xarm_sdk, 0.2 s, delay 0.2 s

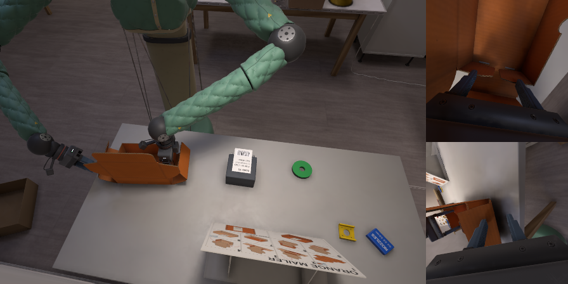R 749 -196 64, 9 72 -69, 1 -69 -72, 42. L 712 137 87, 0 0 -100, -100 -1 0, 85. Base. Camera 1218 359 959, -57 -5 -82, -5 100 -3
right.set_servo_cartesian([749.0, -195.9, 63.8, -133.7, -4.2, -3.3])
right.set_gripper_position(327)
left.set_servo_cartesian([711.7, 136.6, 86.7, 180.0, 0.2, -89.5])
left.set_gripper_position(654)
base.move(0.0, 0.0, 0.0)

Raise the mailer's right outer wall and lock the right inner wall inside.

right.set_servo_cartesian([745.8, -136.5, 70.2, -135.5, -4.8, -4.4])
left.set_servo_cartesian([708.8, 137.7, 72.4, 179.9, 0.1, -89.4])
left.set_gripper_position(660)
base.move(0.0, -0.1, 0.0)
